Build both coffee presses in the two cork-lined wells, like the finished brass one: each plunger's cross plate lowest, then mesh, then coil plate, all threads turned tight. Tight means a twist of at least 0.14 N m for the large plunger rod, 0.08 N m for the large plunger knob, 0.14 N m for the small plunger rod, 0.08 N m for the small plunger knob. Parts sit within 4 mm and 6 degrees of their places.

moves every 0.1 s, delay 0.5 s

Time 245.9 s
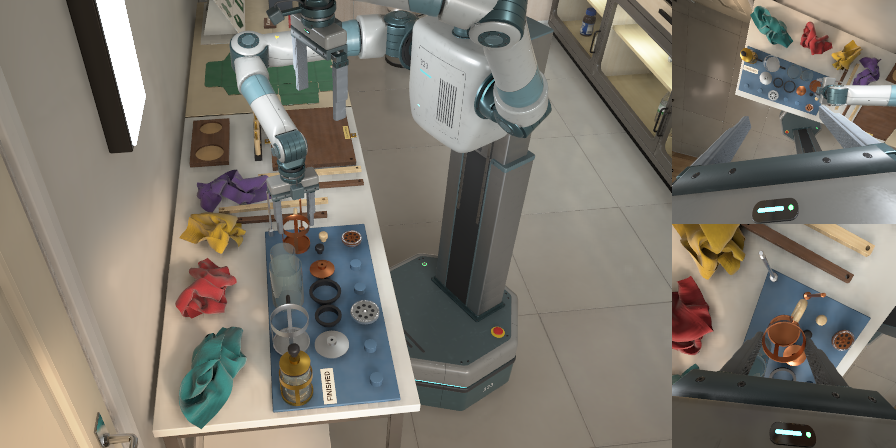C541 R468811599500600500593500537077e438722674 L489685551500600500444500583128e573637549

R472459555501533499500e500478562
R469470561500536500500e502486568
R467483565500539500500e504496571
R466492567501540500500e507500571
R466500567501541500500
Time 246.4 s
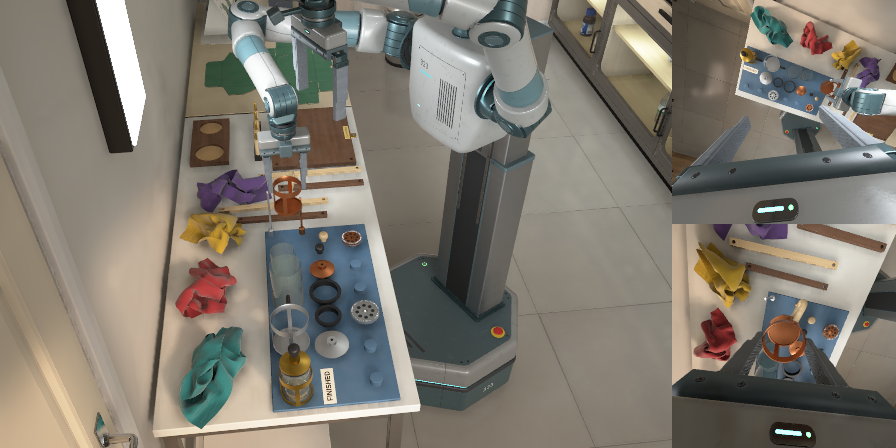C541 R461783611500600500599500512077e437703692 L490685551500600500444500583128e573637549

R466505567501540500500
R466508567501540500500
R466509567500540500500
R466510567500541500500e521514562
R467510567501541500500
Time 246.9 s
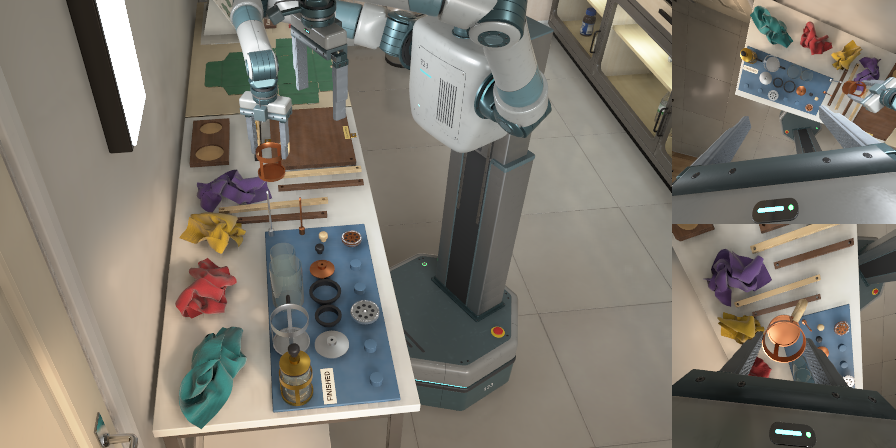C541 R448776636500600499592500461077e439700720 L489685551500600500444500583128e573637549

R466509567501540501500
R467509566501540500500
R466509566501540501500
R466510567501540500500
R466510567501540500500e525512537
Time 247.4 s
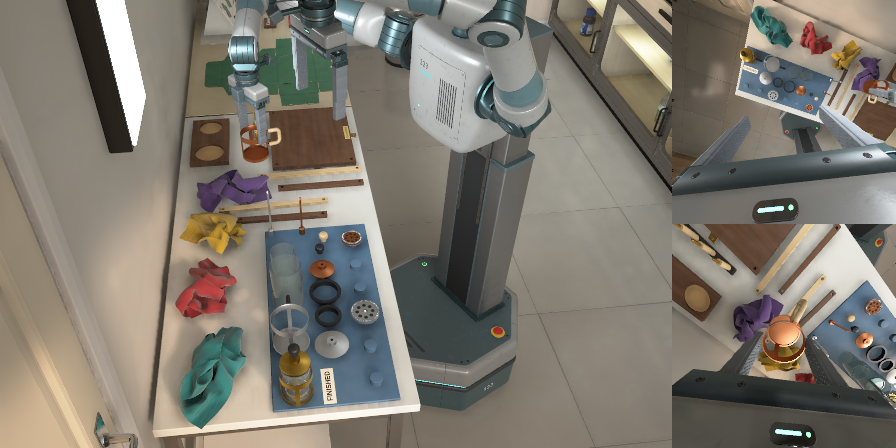C541 R435779660501600499562499421077e444705742 L489685551500600500444500583128e573637549

R467509567501540500500
R466509567501541501500
R466509566501541501500
R466509567501540501500
R466509567500540501500
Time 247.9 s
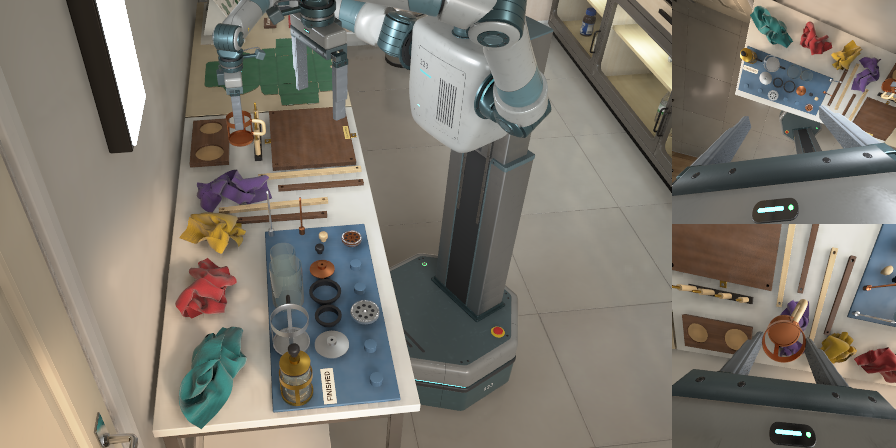C541 R420784689501600500505500400077e456713766 L489685551500600500444500583128e573637549

R466509567501540501500
R467510567501540501500
R467513566501540500500
R467516565500539500500
R468522563500538501500
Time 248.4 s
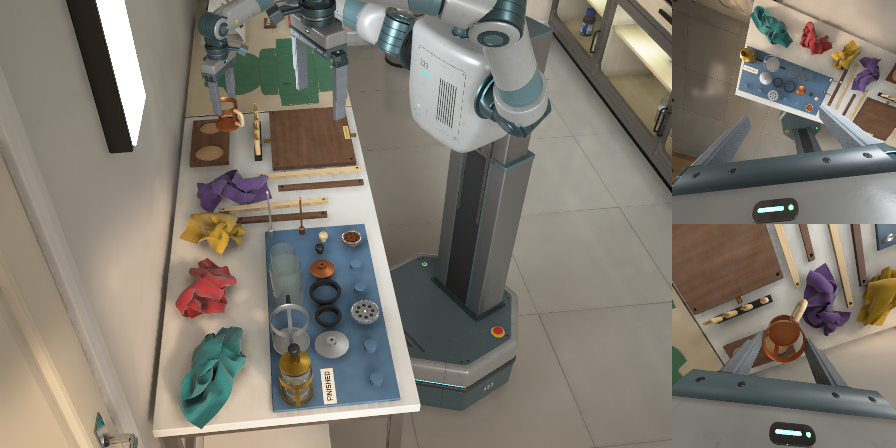C541 R407788712501600500457500410077e463717775 L489685551500600500444500583128e573637548

R469528560501537501500e493501492
R472537555501534501500e489502488
R475544547501529501500e484503484
R482549536501522501500e484506483
R487547524501514501500
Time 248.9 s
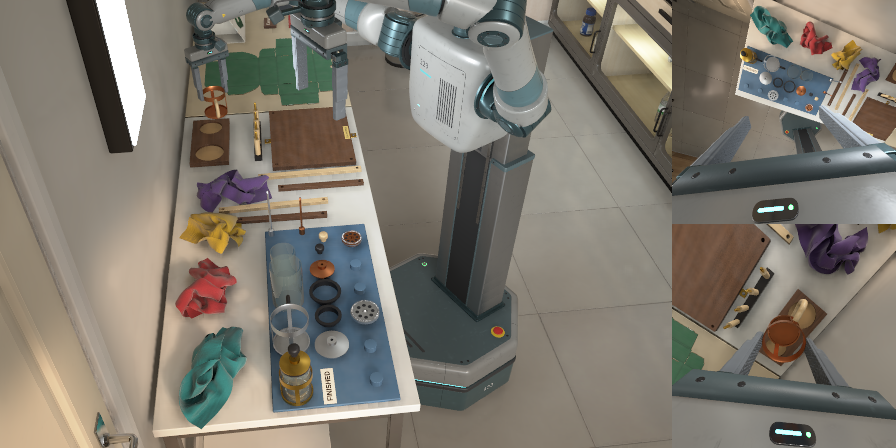C541 R392794741501600499413500450077e468720779 L489685551500600500444500583128e573637548

R493539513501508501500
R497528505
R500516501
hold
hold
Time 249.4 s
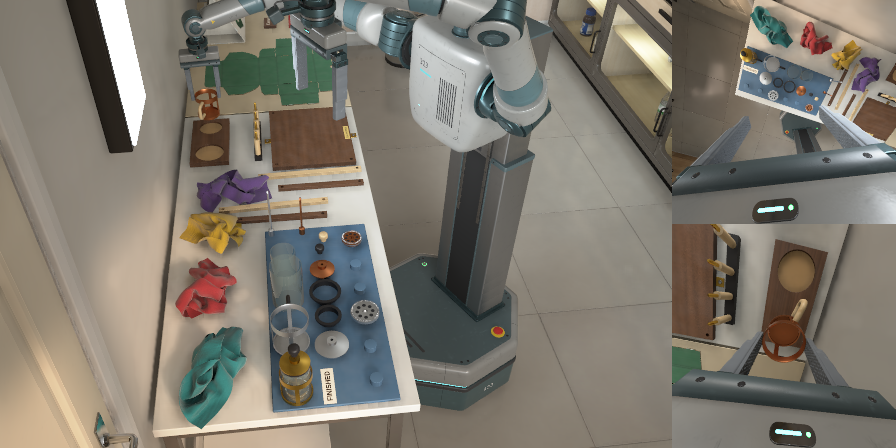C541 R383810758501600499401501485077e464721776 L489685551500600500444500583128e573637548

hold
hold
hold
hold
R503497499
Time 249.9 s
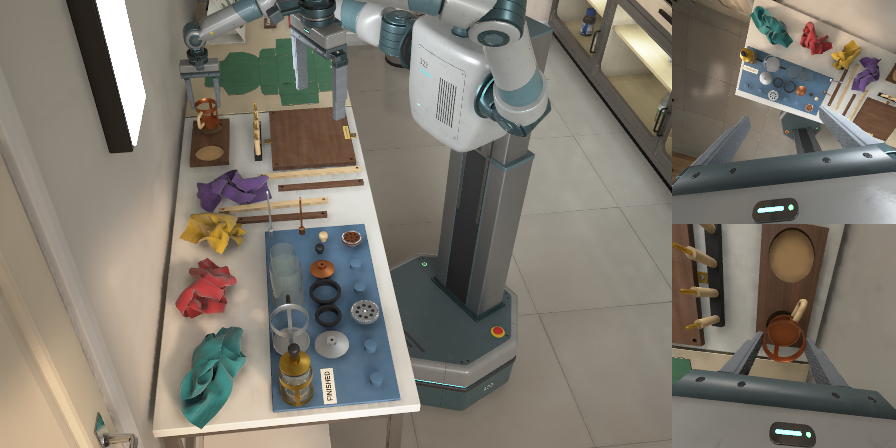C541 R381819761500600500401500490077e461724773 L489685551500600500444500583128e573637548

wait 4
R502498500500491500500
R503498500500480501500
R504498499500465501500
R506498499500453501500
R506498499499445500500
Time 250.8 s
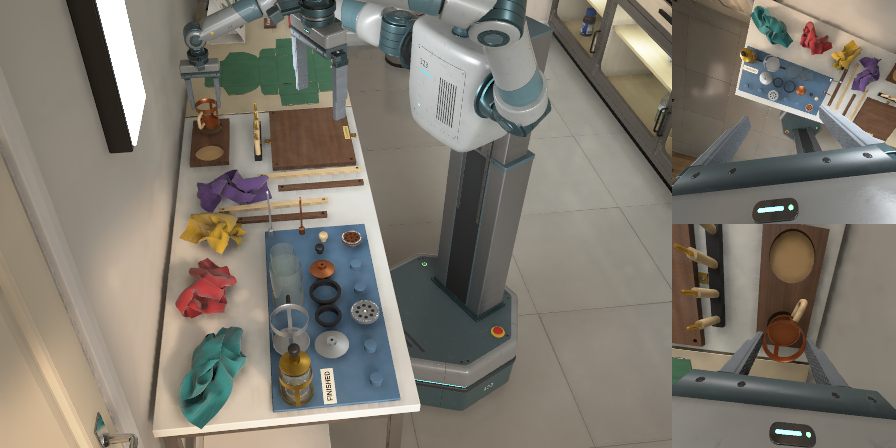C541 R382819760500600500401500489077e462724773 L489685551500600500444500583128e573637548

R506498499499442500500
R505498499500440500500
R505498499500440500500
R505498499500441500500
R505498500500444500500
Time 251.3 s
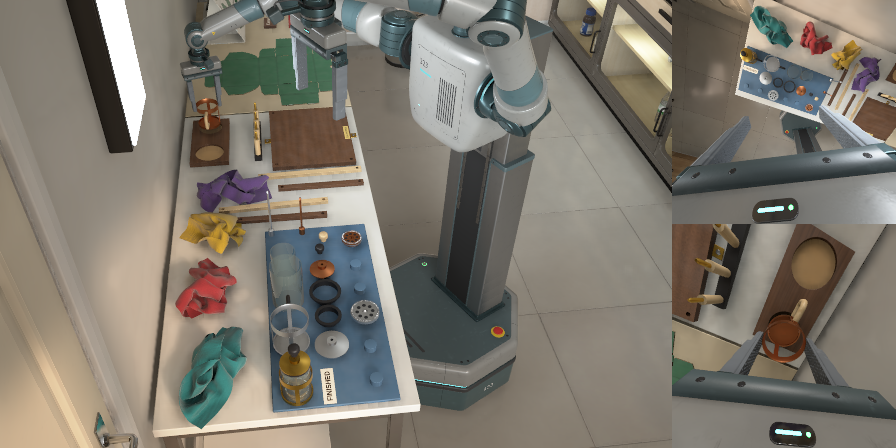C541 R383819760500600500415500447077e463724774 L489685551500600500444500583128e573637548

R503497499500451500500e498498499
R503498499500458500500
R502498499500465500500
R502498499500469500500
R502498500500471500500
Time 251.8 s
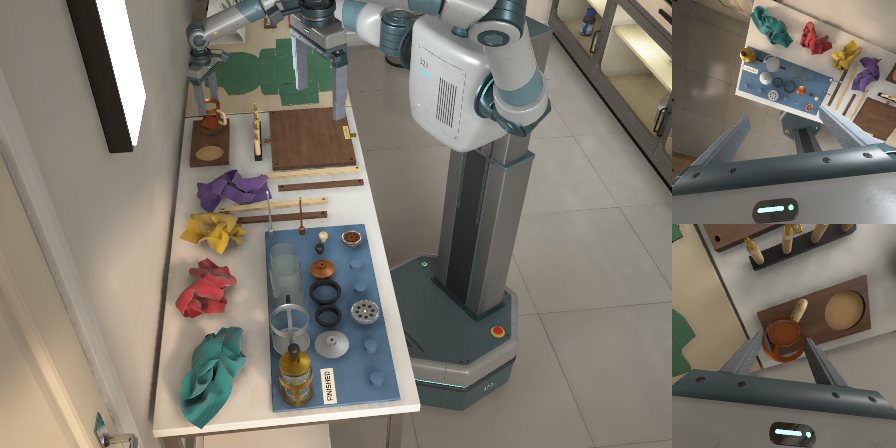C541 R384819760500600500480500402077e464725775 L489685551500600500444500583128e573637548

R502498500500472500500
R502498500500473500500
R501498499500473500500
R501498499500472500500
R501498499500470500500
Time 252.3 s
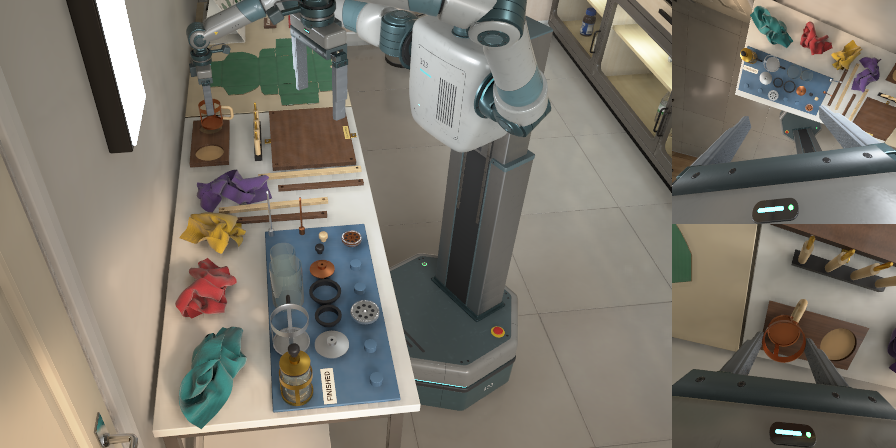C541 R384819760500600500530500405077e464724776 L489685551500600500444500583128e573637548

R501498499500465500500
R501498499500459500500
R500498499500452500500
R499498499500446500500e494499495
R499498499500443500500
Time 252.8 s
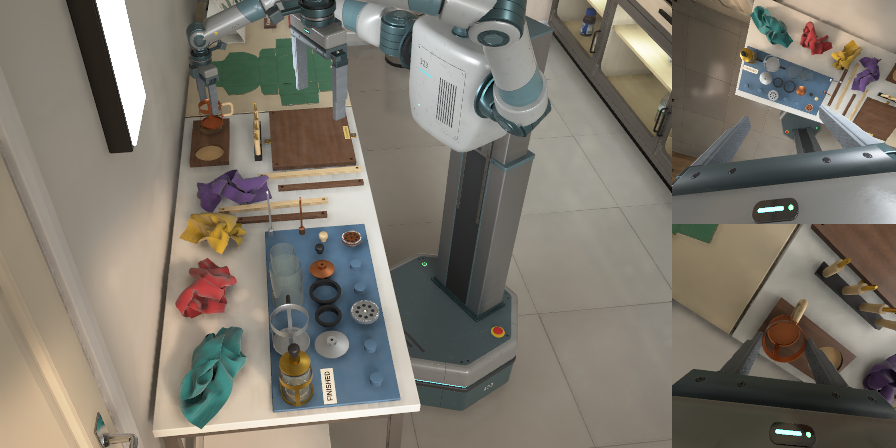C541 R384819760500600500561500421077e464724776 L489685551500600500444500583128e573637548

R499498499500442500500
R499498498500446500500
R499498499500453500500
R499498499500464500500
R500498499500475500500
